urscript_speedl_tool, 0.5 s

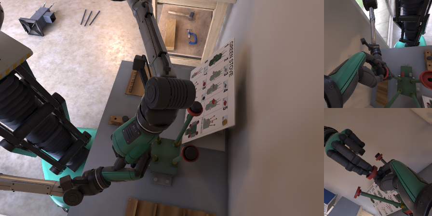R -39 536 195, 47 -18 86, 87 -8 -49, 0, tips 16 47 121, 23 52 125, 6 44 122, -10 43 56, -22 42 51. L -50 482 172, 16 98 11, 89 -19 41, 20, tips 16 -30 123, 24 -66 125, 7 -64 125, -10 -42 57, -22 -41 51. Base. Camera 883, 2 87 49, 100 -2 0

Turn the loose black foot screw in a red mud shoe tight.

speedl(in_tool([0.000, 0.000, 0.000, 0.00, 0.00, 0.00]), a=5) # right
rq_move(255) # right
set_thumb([0.000, 0.000, 0.000]) # right
set_index([0.000, 0.000, 0.000]) # right
set_middle([0.000, 0.000, 0.000]) # right
set_ring([0.000, 0.000, 0.000]) # right
set_little([0.000, 0.000, 0.000]) # right
speedl(in_tool([0.000, -0.004, 0.001, 0.01, -0.01, 1.30]), a=5) # left
rq_move(242) # left
set_thumb([0.002, -0.003, -0.002]) # left
set_index([0.000, 0.000, 0.000]) # left
set_middle([0.000, 0.002, -0.001]) # left
set_ring([0.000, -0.002, -0.002]) # left
set_little([0.000, 0.000, 0.000]) # left
set_base([0.000, 0.000, 0.000])
